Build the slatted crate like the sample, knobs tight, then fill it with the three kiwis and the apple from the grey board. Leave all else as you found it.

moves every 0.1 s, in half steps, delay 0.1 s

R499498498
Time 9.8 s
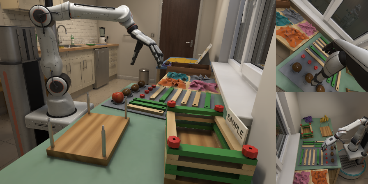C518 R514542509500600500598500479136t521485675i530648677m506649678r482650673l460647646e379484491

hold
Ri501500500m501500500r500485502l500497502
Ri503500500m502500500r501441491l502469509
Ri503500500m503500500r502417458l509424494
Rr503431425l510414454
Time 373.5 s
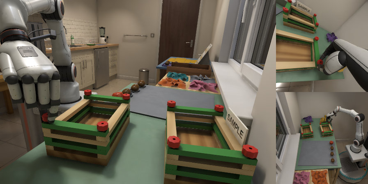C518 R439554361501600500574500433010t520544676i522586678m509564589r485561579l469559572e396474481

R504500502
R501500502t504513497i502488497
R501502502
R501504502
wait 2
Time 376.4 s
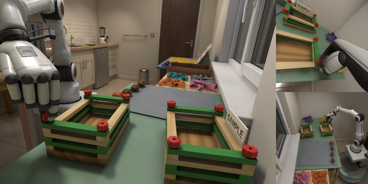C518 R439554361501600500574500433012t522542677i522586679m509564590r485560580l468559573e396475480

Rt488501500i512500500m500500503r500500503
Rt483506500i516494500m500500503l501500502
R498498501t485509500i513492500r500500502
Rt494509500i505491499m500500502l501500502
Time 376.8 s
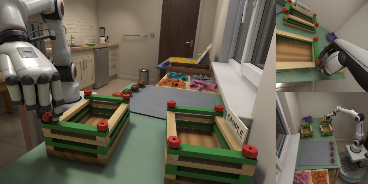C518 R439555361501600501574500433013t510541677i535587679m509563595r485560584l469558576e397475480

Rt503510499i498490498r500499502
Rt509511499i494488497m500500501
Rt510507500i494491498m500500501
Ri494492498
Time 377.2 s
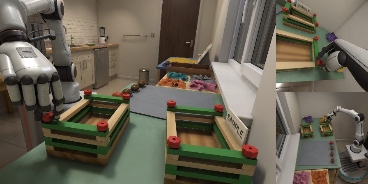C518 R439555361501600501574500433000t505550677i539578678m509563597r486559586l469558578e396475480

Rt510505499i494493497m500500501r500500501l500500501
Rt511506498i494493496
Rt513506498i493493496
Rt513507497i492492496m500500501
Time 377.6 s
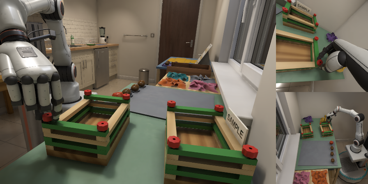C518 R439554361501600500574500433003t508547677i535581679m509563598r486559587l469558579e396475480

Rt514508497i492492496
Rt513510497i493490496
Rt511512497i496489497
Rt506501500i497500500
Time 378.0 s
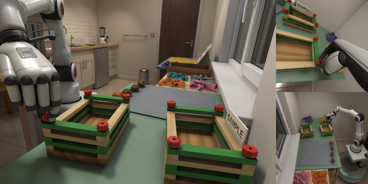C518 R439555361501600500574500433011t518542677i525585678m509563598r486559587l469558579e396475480

Rt504498500i500503500
Rt503496500i500505500
Rt499497500i502503500
Rt490500500i508501500
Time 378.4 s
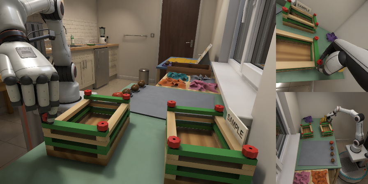C518 R439555361501600500574500433015t523539677i522588679m509563599r486559587l469558579e396475480

Rt483505500i515496500
Rt482509500i516492500
Rt489510499i510491499
Rt499510499i501490498
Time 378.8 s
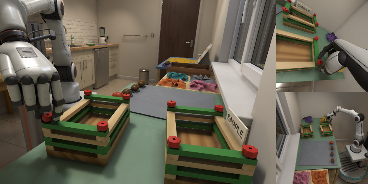C518 R439554361501600501574500433011t507542678i537586679m509563599r486559587l469558579e396475480

Rt507511499i495489498
Rt509511499i493488497
Rt510506500i494491498
Rt511506499i495492497
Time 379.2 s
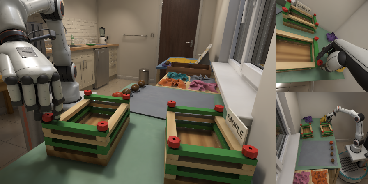C518 R439554361501600501574500433000t505550677i539579679m509563599r486559587l469558579e396475480

Rt512506499i494492497
Rt512506498i493492496
Rt513507498i492492496
Rt513508497i492491496
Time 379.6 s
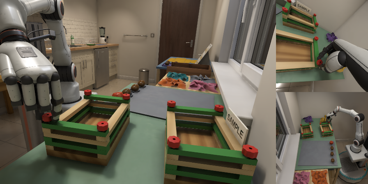C518 R439554361501600500574500433005t510546677i535582679m509563599r486559587l469558579e396475480

Rt513510497i493490496
Rt511511497i494489496
Rt509512497
Rt504499500i498502500
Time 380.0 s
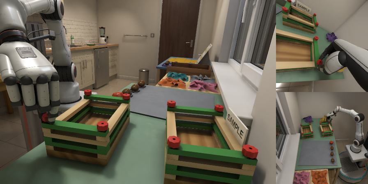C518 R439555360501600500574500433010t520542677i524585679m509563599r486559587l469558579e396475480

Rt502496499i499505500
Rt501496500
Rt494498500i506502500
Rt485502500i513498500
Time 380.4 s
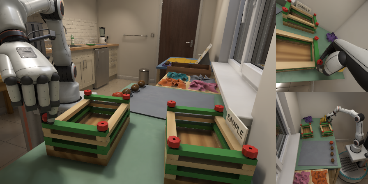C518 R439555361501600501574500433016t524539677i522588679m509563599r486559587l469558579e396475480

Rt481508500i517494500
Rt486510500i513491500
Rt495510499i505491499
Rt504510499i497490498
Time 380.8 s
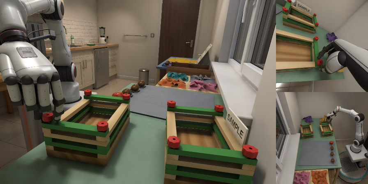C518 R439554361501600501574500433008t504544677i540584679m509563599r486559587l469558579e396475480

Rt509511499i494489497
Rt510506500i494491498
Ri495492497
Rt510505499i494493497
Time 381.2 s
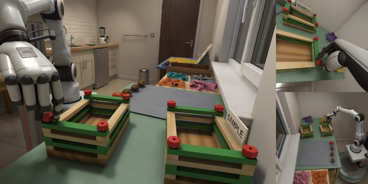C518 R439554361501600501574500433000t506550677i538578679m509563599r486559587l469558579e396475480

Rt512505498i494493496
Rt513506498i492493496
Rt514507497i492492496
Rt514509497i492491496
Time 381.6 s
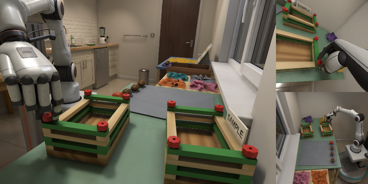C518 R439555361501600501574500433006t510546677i533582679m509563599r486559587l469558579e396475480

Rt513511497i494490496
Rt511512497i497489497
Rt506500500i498501500
Rt503497500i499503500
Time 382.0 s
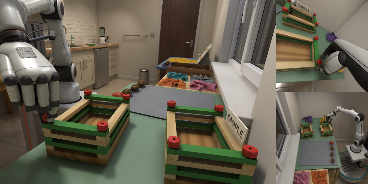C518 R439555360501600500574500433011t521542677i523585678m509563599r486559587l469558579e396475480

Rt502496500i499504500
Rt498498500i503503500
Rt489501500i510500500
Rt482506500i516495500
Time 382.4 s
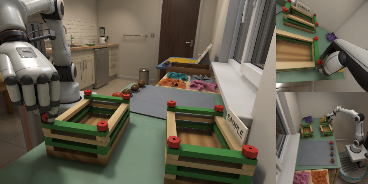C518 R439555361501600501574500433016t523538677i522589679m509563599r486559587l469558579e396475480

Rt483509500i516492500
Rt491509499i508491499
Rt501510499i500490498
Rt508511499i494489497
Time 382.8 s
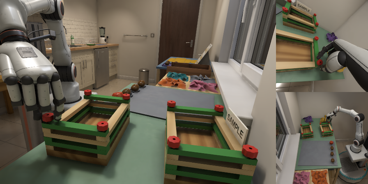C518 R439554361501600501574500433005t503546677i541582679m509563599r486559587l469558579e396475480

Rt509510499i494489497
Rt509506500i494491498
Rt510506499i494492497
R500500503t512505499i493492497
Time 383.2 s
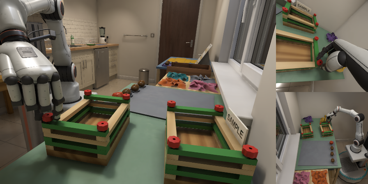C518 R439554361501600500574500433000t506550677i539579679m509563599r486559587l469558579e396475480

Rt512506498i492492496
Rt513507498i492492496
Rt513509497i492491496
Rt513510497i494490496
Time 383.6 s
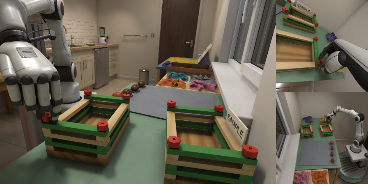C518 R439554361501600500574500433008t513545677i531584679m509563599r486559587l469558579e396475480

Rt511511497i496489497
hold
Rt503498500i498502500
Rt502496499i499505499
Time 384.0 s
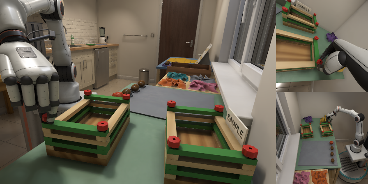C518 R439555361501600500574500433011t522542677i522585679m509563599r486559587l469558579e396475480

Rt500496499i500505499
Rt492498500i507502500
Rt484503500i514497500
Rt482508500i517492500
